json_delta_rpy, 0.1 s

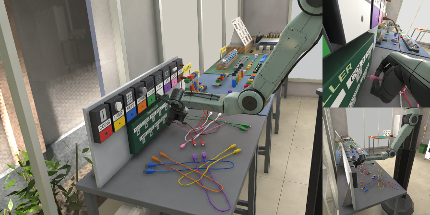R 388 -595 897, 29 -34 -90, -75 -66 0, 0, tips 22 42 129, 26 67 132, 8 55 75, -14 52 66. Base. Camera 831 767 1550, -26 -89 -36, -95 31 -8

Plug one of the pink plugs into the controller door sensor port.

{"arm": {"position": {"x": 2.4, "y": -2.1, "z": -0.1}, "rotation": {"roll": 0.1, "pitch": 0.2, "yaw": 0.3}}}
